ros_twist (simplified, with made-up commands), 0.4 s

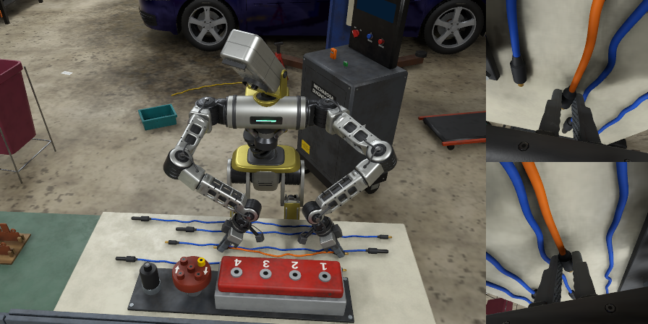R 408 -146 26, -1 -51 -86, 100 -4 1, 15. L 417 270 29, 1 51 -86, -100 0 -1, 15. Base. Camera 1490 17 1185, -81 -6 -58, -6 100 -2

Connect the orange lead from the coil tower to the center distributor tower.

right_twist: {linear: {x: -0.026, y: -0.050, z: 0.199}, angular: {x: 0.36, y: -0.29, z: -0.45}}
right_gripper: {position: 0.000}
left_twist: {linear: {x: -0.030, y: -0.124, z: 0.210}, angular: {x: -0.43, y: -0.20, z: 0.35}}
left_gripper: {position: 0.000}
cmd_vel: {linear: {x: 0.000, y: 0.000}, angular: {z: 0.000}}
